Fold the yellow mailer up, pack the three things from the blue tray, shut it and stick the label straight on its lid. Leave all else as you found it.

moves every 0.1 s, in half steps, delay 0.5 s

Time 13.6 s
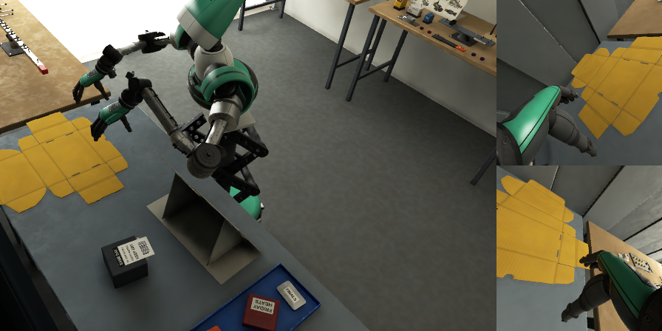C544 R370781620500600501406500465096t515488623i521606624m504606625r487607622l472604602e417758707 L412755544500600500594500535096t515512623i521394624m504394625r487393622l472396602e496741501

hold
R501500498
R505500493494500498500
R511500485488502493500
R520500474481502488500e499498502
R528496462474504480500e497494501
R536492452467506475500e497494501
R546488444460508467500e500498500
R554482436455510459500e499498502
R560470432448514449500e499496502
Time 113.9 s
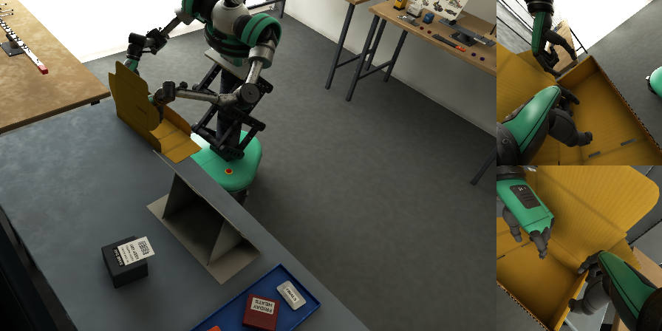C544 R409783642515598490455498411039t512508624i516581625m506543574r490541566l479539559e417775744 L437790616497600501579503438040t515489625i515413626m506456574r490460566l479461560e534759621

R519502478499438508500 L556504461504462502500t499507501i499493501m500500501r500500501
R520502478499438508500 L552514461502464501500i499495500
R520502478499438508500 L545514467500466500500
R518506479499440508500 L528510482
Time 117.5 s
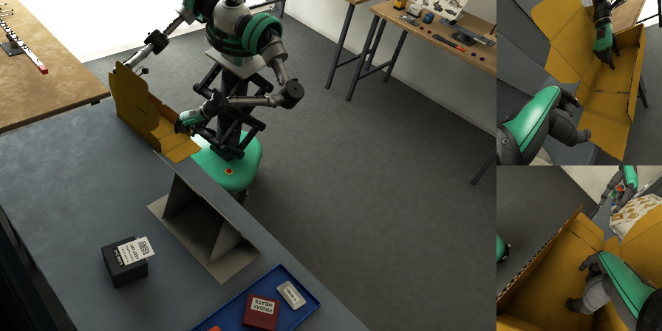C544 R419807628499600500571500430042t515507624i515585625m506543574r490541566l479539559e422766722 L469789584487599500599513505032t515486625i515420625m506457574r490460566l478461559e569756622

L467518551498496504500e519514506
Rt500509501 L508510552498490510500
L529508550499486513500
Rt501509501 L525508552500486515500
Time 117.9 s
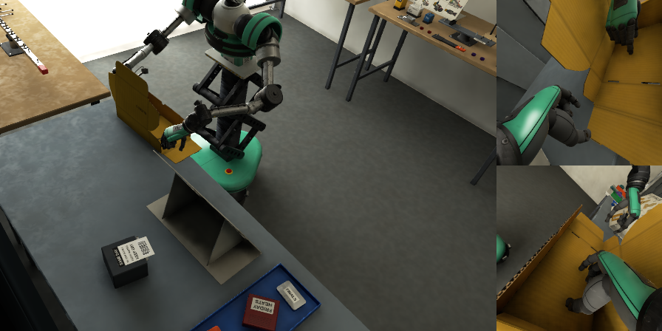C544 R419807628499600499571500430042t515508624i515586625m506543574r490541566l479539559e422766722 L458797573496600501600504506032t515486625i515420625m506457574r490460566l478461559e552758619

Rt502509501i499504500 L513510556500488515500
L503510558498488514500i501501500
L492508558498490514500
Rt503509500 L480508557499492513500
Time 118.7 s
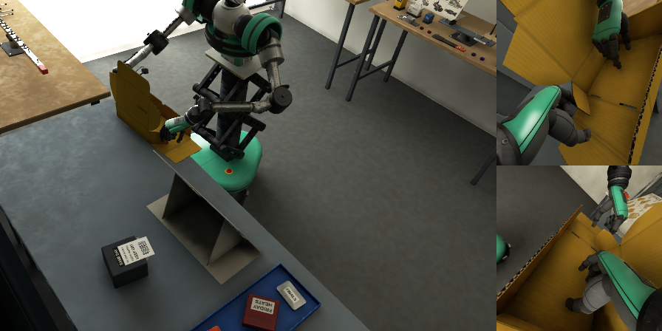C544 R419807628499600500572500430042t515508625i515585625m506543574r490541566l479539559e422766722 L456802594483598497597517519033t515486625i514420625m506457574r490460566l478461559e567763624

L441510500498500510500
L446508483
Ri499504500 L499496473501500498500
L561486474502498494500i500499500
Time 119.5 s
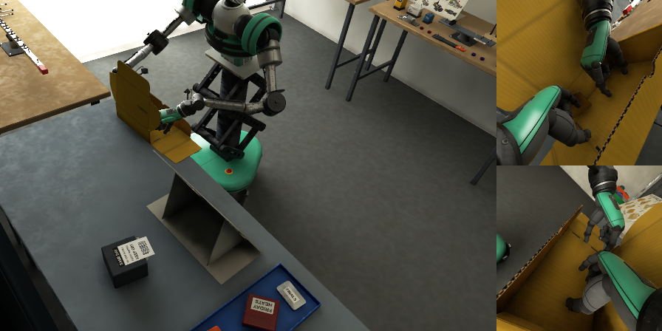C544 R419807629499600499572500431041t515508624i515586625m506543574r490541566l479539559e422766722 L439803607466594491590535526032t515486625i515422625m506457574r490460566l478461559e561773631

L609498491503496493500
L601504518506486487500
L586508544507480483500
L568512558507478483500e513354501
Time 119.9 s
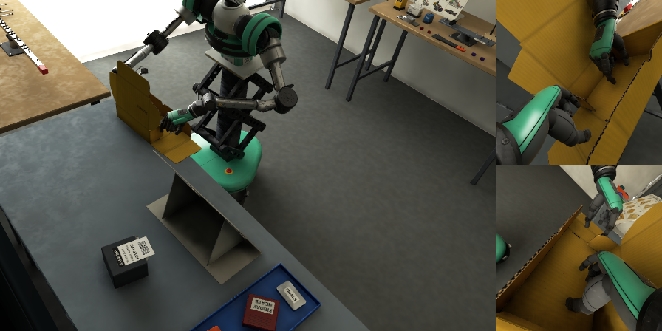C544 R419807628500600499572500431041t516508624i515586625m506543574r490541566l479539559e422766722 L459799602470595492591531527032t515486625i515421625m506457574r490460566l478461559e581759628

Rt504510500 L536518562506480485500
L481522559
Rt504510500 L443524541503500497500e489638504
L438514497503512499500e480618502
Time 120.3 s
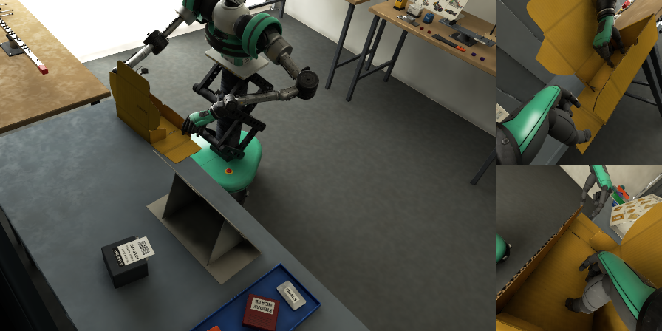C544 R419807628499600500572500431041t515508625i515585625m506543574r490541566l479539559e422766722 L482798602475596491591526533032t515486625i515421625m506457574r490460566l478461559e596731629

Ri499503500 L448504460501522498500e470570494
L450500450501528498500
L449500456500532500500
L445500465499534502500i499498500
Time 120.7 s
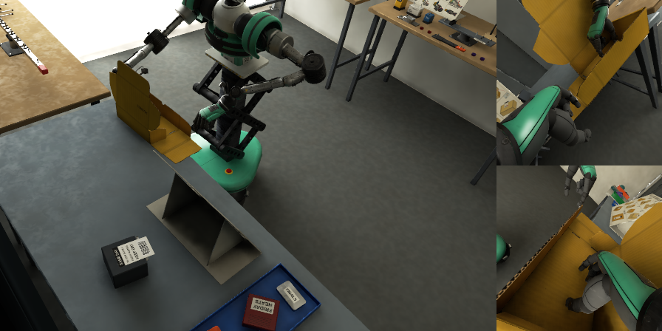C544 R419807629499600500572500430041t515508624i515586625m506543574r490541566l479539559e422765722 L487801613482598491588520543032t515486625i515421625m506457574r490460566l478461559e596728629

L445502476500536500500
L446504488502536501500
Rt504511500 L449504497502538501500i499498500
L454504506501536498500
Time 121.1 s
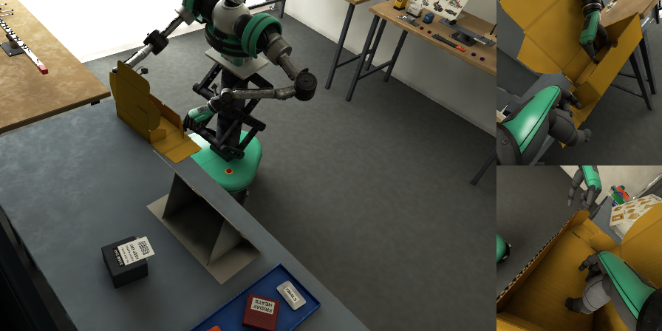C544 R419807628499600500572500431041t516508624i515586625m506543574r490541566l479539559e422766722 L476802611483598495593518531032t515486625i516422625m506457574r490460566l478461559e590747629

L459504513499536497500i500498500
Ri499502500 L463504519499536497500
L468504523500538496500
L475504526501538494500
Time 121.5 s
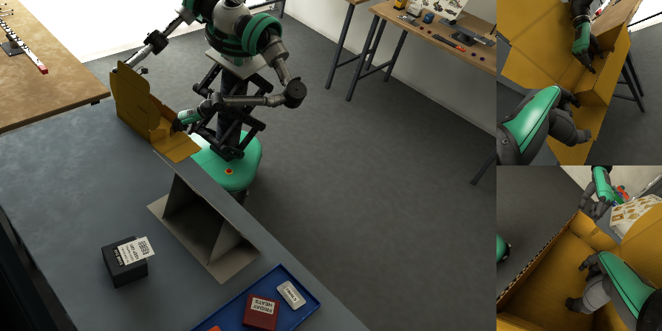C544 R419807628499600500572500431041t516508624i515586625m506543574r490541566l479539559e422766722 L465801607482598499598518507032t515486625i515421625m506457574r490460566l478461559e580755626

L485502529499536493500
L495502531497534492500
L505502518i501500500
L517500492502494501500i501501500
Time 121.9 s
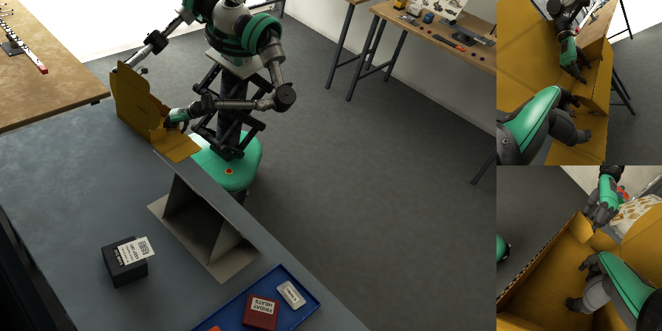C544 R419807628499600500572500431041t516508624i515586625m506543574r490541566l479539559e422766722 L457801612483599504596517477033t515486625i514420625m506457574r490460566l478461559e566762623

L524498469504472506500
L526496461504462511500
Ri498501500 L524496460503462512500i500501500
L523496462503462512500i500501500
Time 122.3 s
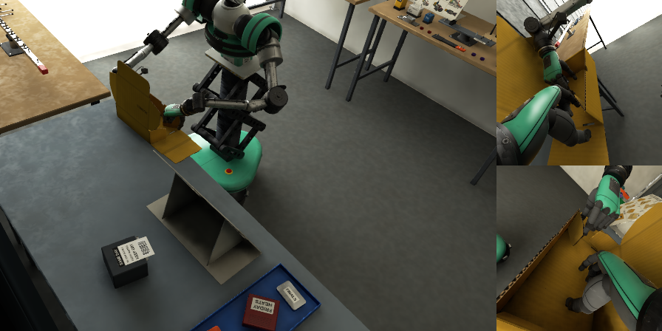C544 R419807628499600500572500431041t516508624i515586625m506543574r490541566l479539559e422766722 L455801618489599506589513456033t515486625i514419625m506457574r490460566l478461559e561762623

L526496465504462511500e560464508
Rt504512500 L532500471502460512500
L542506479501460513500
L553512493498462514500
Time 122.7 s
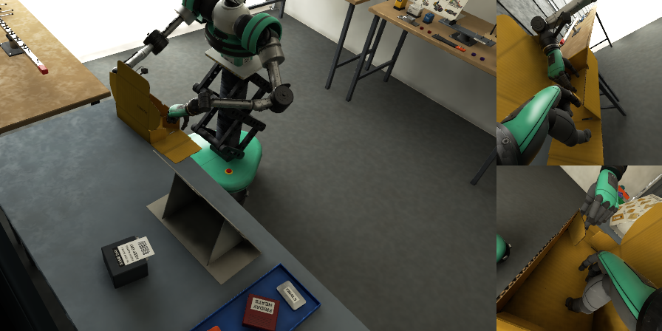C544 R419807628499600500572500431041t516508624i515586625m506543574r490541566l479539559e422766722 L459800615484599505593516468033t515486625i515420625m506457574r490460566l478461559e569760624

L553512503499468513500
L540512509499478508500
Ri499501500 L526510505499484506500
L521510502500486504500
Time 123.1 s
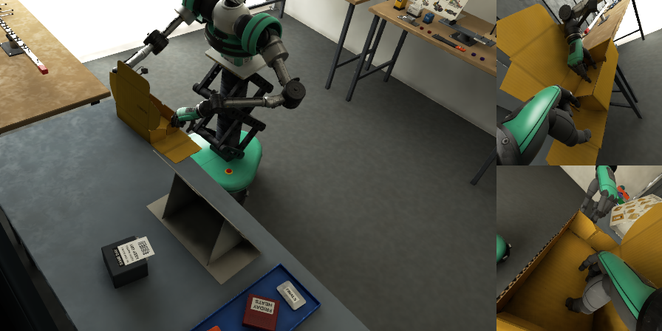C544 R419807628499600500572500431041t516508624i515586625m506543574r490541566l479539559e422766722 L465798608475597501597525495032t515486625i515421625m506457574r490460566l478461559e581753626

L522510501500486504500
L517510505502490505500e510470502
L508508512502494505500e512496507
Ri499500500 L509508508502492505500
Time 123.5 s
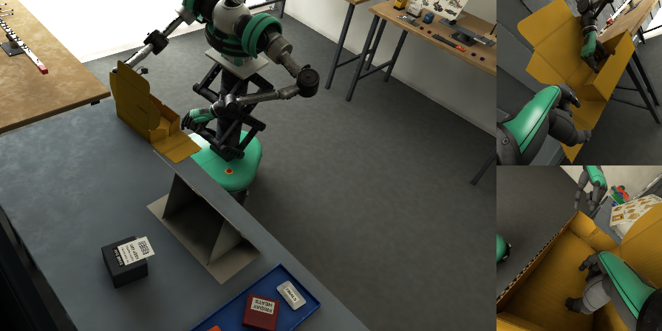C544 R419807628499600500572500431041t515508624i515586625m506543574r490541566l479539559e422766722 L476799608467594493593534517032t515486625i515421625m506457574r490460566l478461559e594739629

Rt504513499 L515510500500488504500
L518508495498488504500
Rt504513500 L518508495498490504500
L516508498501490503500
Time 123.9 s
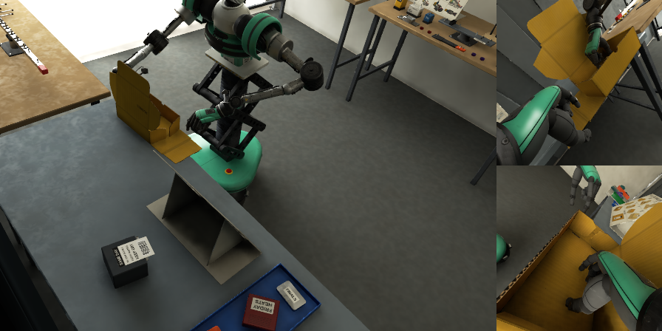C544 R419807628499600500572500431041t516508624i515586625m506543574r490541566l479539559e422766722 L481800609463592489588539526032t515486625i515421625m506457574r490460566l478461559e597732631

L516508498501490503500
Rt504514500
Ri499499501 L502506496500496500500
hold
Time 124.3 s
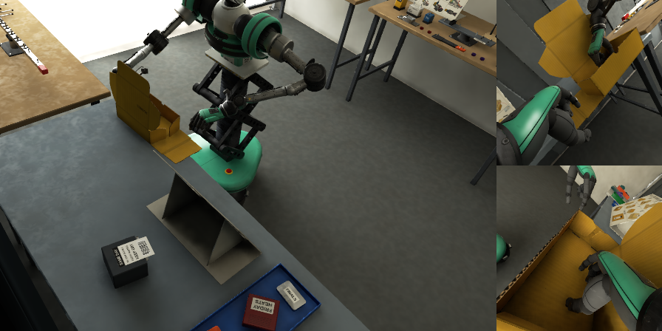C544 R419808628499600500572500431041t516508624i515586625m506543574r490541566l479539559e422766722 L484801610461591485585541532032t515486625i515421625m506457574r490460566l478461559e601737636

hold
L517528501496494509500t500502500i500498500
Rt504515500 L538554508492486518500t500508500i500492500
L548570514489482521500t500513500i500487500
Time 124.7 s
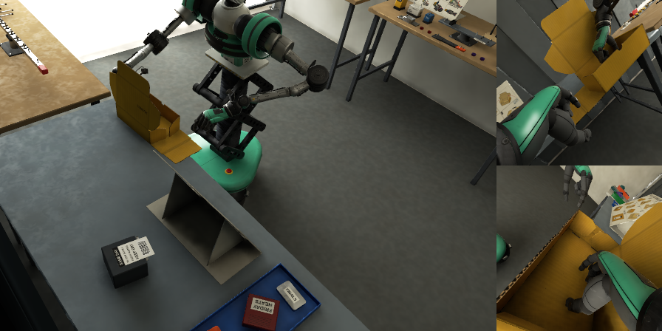C544 R419808628499600500572500431041t516508624i515586625m506543574r490541566l479539559e422766722 L488802610460590483582543537032t515486625i515421625m506457574r490460566l478461559e605743643

L544570515489482519500t501517500i500484500
L528576506492486514500t500517499i500485500
L509580493496492509500t500513498i500487498
L486576481
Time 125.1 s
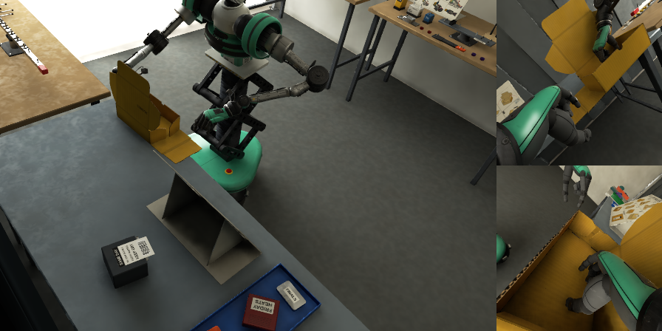C544 R419807628500600499572500431041t516508624i515585626m506543574r490541566l479539559e422766722 L491805611458588479579547539034t515487625i515420625m506457574r490460566l478461559e609752654

L473566473
L454540460
Ri499498500 L445512456501498498500
L456480470
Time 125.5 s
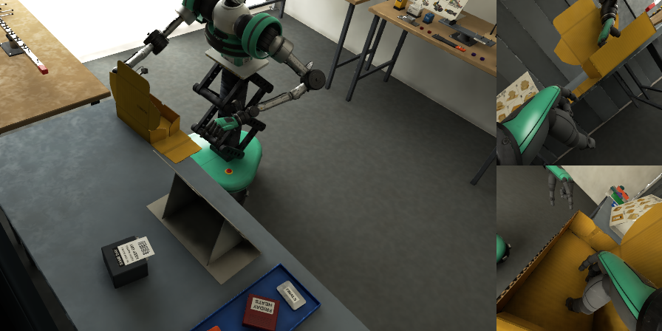C544 R419807629500600499572500431041t515508624i515586626m506543574r490541566l479539559e422766722 L498817614451581469569559543061t515505625i515402625m506457574r490460566l478461559e608766677

Rt504515500 L476460490502496496500
L489446500504496495500
L490446502504494495500
L482450507504492495500e507490490
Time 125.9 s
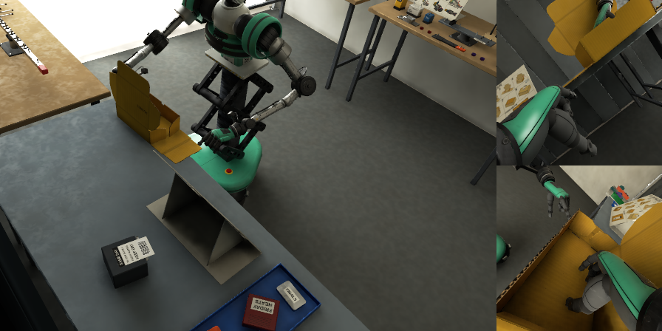C544 R419807629500600499572500431041t516508624i515586626m506543574r490541566l479539559e422766722 L493829610449580468567560543071t515512623i515394624m506457574r490460566l478461559e600776677

Ri499498500 L474456515504486495500e494508504
L467458521502482496500i501497499
L462462523503482497500
L459460513507488499500i502495499
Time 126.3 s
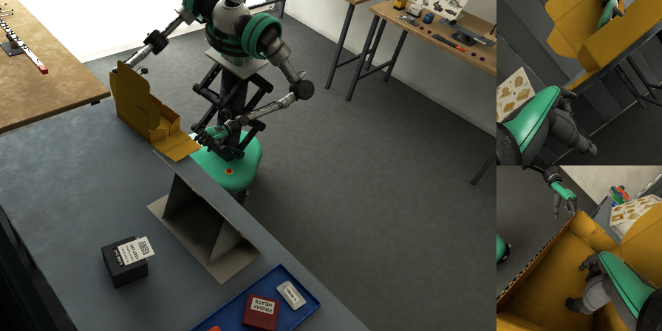C544 R419807628499600499572500431041t516508624i515586626m506543574r490541566l479539559e422766722 L488822607451581467567559546071t515512623i515395624m506457574r490460566l478461559e599776671

L459460500513498501500
L459460489515506505500i501496499
L460460482517510505500
L461460479517510507500
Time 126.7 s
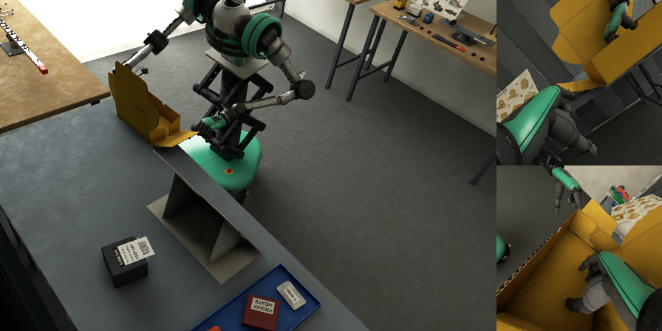C544 R419807628499600500572500431041t516508624i515585625m506543574r490541566l479539559e422766722 L484812610457583465564556553070t515512623i514397624m506457574r490460566l478461559e598777672

L459462478517510507500
L455472478515510506500
Rt504516499i500498500 L449482476511510505500i500501500
L448488475508510501500
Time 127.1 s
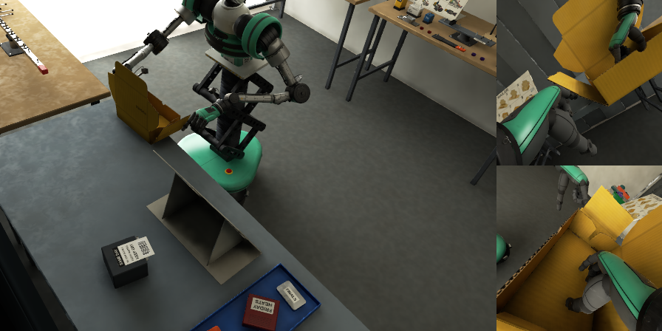C544 R419807628499600500572500431041t516508624i515585625m506543574r490541566l479539559e422766722 L476802612455585471561553559072t515512623i515394624m506457574r490460566l478461559e593779663

L446490474506508501500
L444494473504508500500
L446498474503508499500i501500500
L465500480i501501500
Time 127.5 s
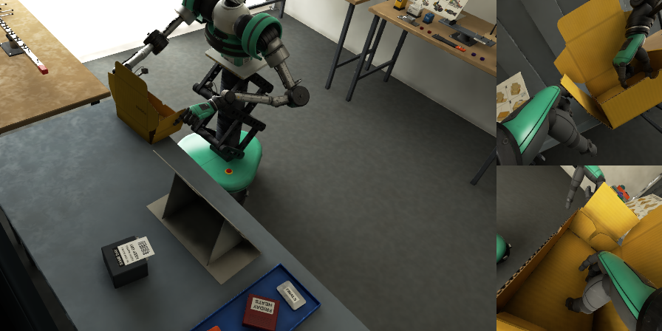C544 R419807628499600500572500431041t516508624i515585625m506543574r490541566l479539559e422766722 L469795609450585482563550560073t515512623i516392623m506457574r490460566l478461559e590776653

Li501502501
Li501503501
Ri499497501 Li501504501
Ri499496501 Li501505501
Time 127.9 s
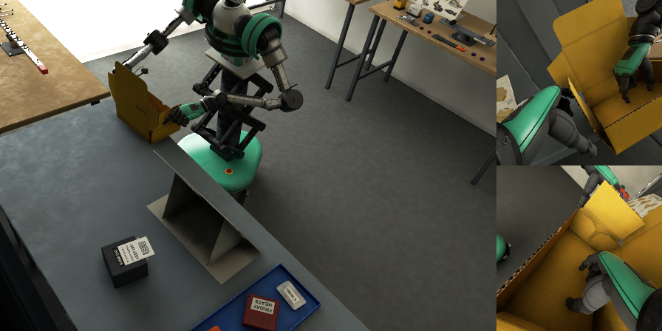C544 R419807628499600500572500430041t516508624i515586625m506543574r490541566l479539559e422766722 L458792606448585489566548558072t515512623i515394623m506457574r490460566l478461559e581776643

Li501505502
L495508496i500505502
L495510496i500506502
hold
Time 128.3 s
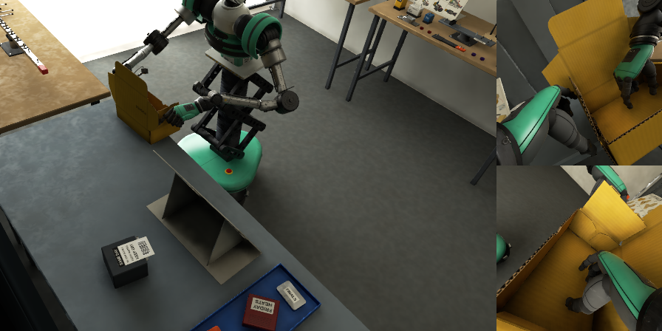C544 R419807628499600500572500430041t516508624i515586625m506543574r490541566l479539559e422766722 L454791604448585490567548557070t515512623i515396624m506457574r490460566l478461559e577776640

Li501504501
Li501502500
Rt504516500
Li501500500
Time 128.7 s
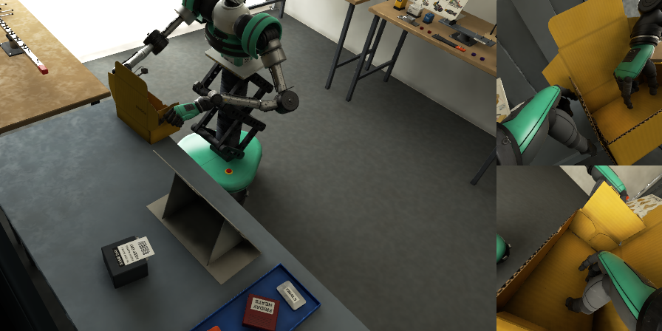C544 R419807628500600499572500431041t516508624i515586626m506543574r490541566l479539559e422766722 L454791604448585490567548557068t515512623i515400625m506457574r490460566l478461559e577776641

Ri499496500
hold
Rt504517499
hold
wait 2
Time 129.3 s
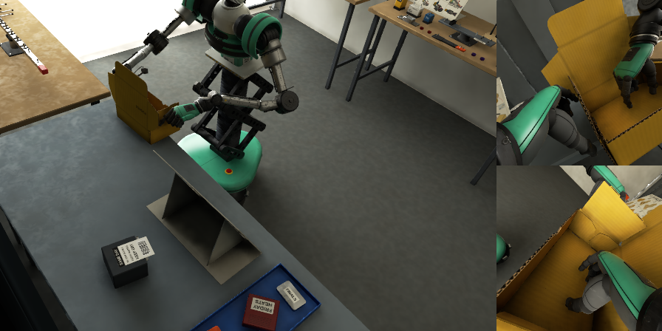C544 R419807628499600499572500431041t516508624i515585626m506543574r490541566l479539559e422766722 L454792604448585490567548557067t515512623i515404626m506457574r490460566l478461559e577776641

hold
Li501500500
hold
Ri500496499
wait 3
Ri500495501
hold
hold
Ri500495501
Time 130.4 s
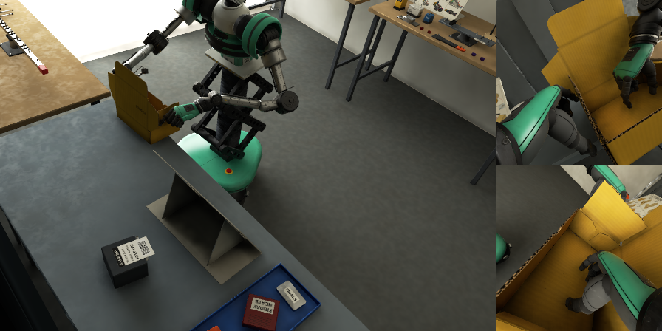C544 R419808628499600500572501431041t516508624i515586625m506543574r490541566l479539559e422766722 L454792604448585490567548557067t515512623i516404626m506457574r490460566l478461559e577776641

hold
hold
hold
Ri499494501
Rt504518500
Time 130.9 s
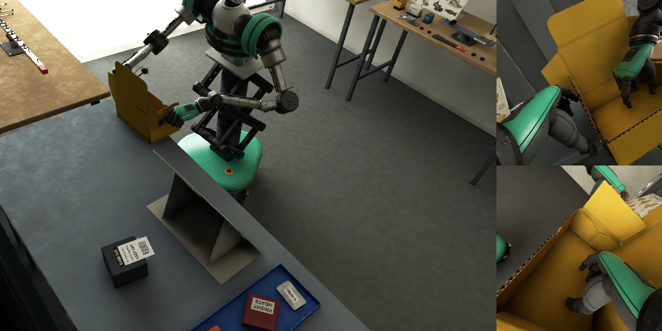C544 R419807628499600500572500430041t516508624i515586625m506543574r490541566l479539559e422766722 L454792604448585490567548557067t515512623i516404626m506457574r490460566l478461559e577776641

hold
Rt504518499 Li500501500
L493504495503502499500
Ri500495500 L484504497503504497500
L474504500505508493500
L473502501505516493500
L477504503506524492500
Rt504518499i500495500 L481508505506524485500
L480512506507518479500i505498501
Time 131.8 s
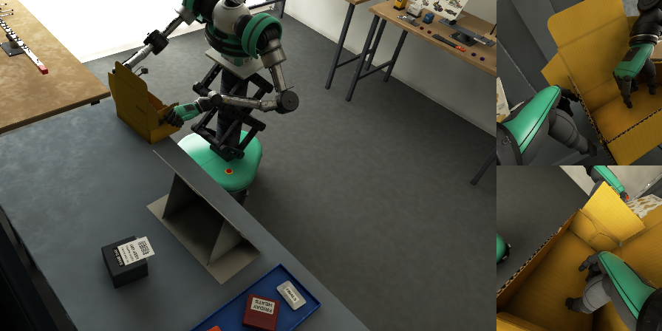C544 R419807628500600499572500431041t516508625i515585626m506543574r490541566l479539559e422766722 L453792604448585491568547557067t515512623i515404626m506457574r490460566l478461559e577776640

L481516505506512472500i506499501
Ri500496500 L481520503505508469500i506501501
L484520502499504467500i505502501
L486522503493502466500i504502501
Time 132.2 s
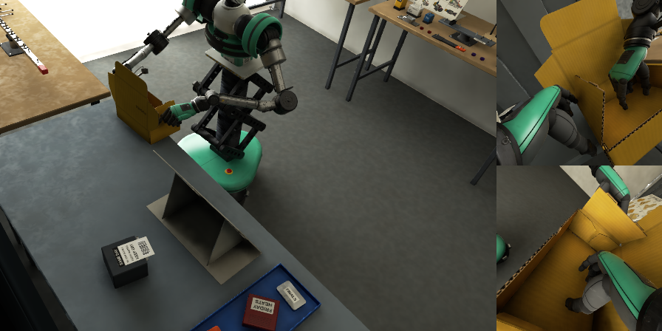C544 R419807628499600499572500430041t516508624i515585626m506543574r490541566l479539559e422766722 L451791605451587498574543551065t515512623i512407626m506457574r490460566l478461559e575772635

L488520502488502468500
Ri500495500 L491520500487500470500
Li501502500
L495514496498500490500i500502500
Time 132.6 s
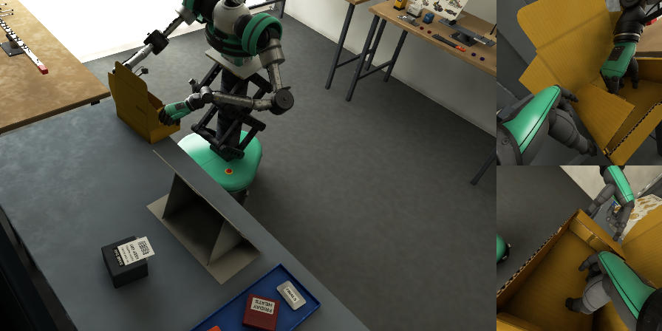C544 R419807628499600499572500430041t516508624i515585626m506543574r490541566l479539559e422766722 L448792607465594504584530545067t515512623i515403626m506457574r490460566l478461559e568769629

Lt501500500
hold
L498514495i499504501
Lt502500500
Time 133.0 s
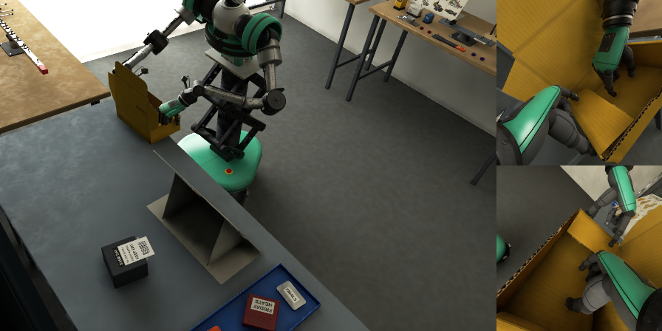C544 R419807628499600500572500430041t516508624i515586625m506543574r490541566l479539559e422766722 L447794608484599496589516543068t515512623i518402626m506457574r490460566l478461559e560769627

Ri500494500 Li498505501
hold
Li498506501
Li498506501
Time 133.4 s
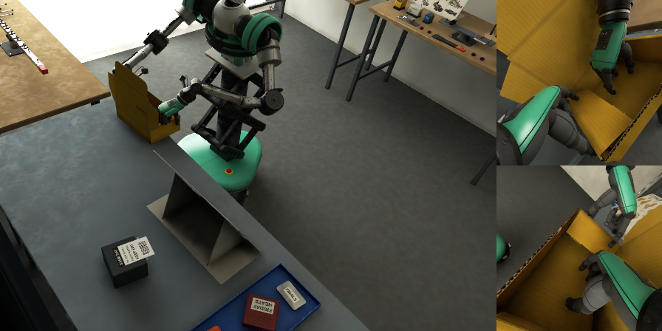C544 R419807628499600500572500430041t516508624i515586625m506543574r490541566l479539559e422766722 L447794608487599494589515543068t514512623i518401625m506457574r490460566l478461559e558769626

hold
Li498506501
Lt502499499
Ri500493501 Lt502498500i498507501
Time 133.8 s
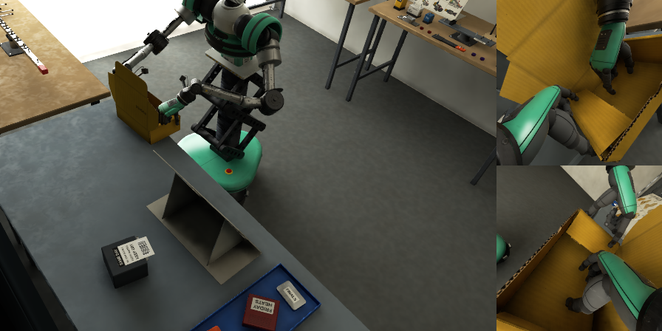C544 R419807628499600500572501430041t516508624i515586625m506543574r490541566l479539559e422766722 L447794608487599494589515542068t515512623i517402626m506457574r490460566l478461559e558769626

Lt503497500
Lt504498501
Lt502498501
hold
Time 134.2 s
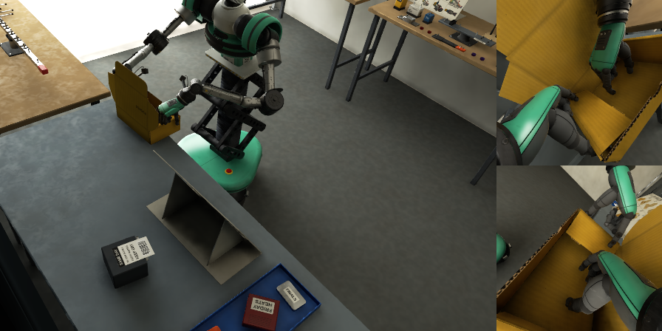C544 R419807628499600500572501430041t516508624i515586625m506543574r490541566l479539559e422766722 L447794608487599494590515542068t515512623i516402626m506457574r490460566l478461559e558769626

hold
hold
Li499507501
hold
hold
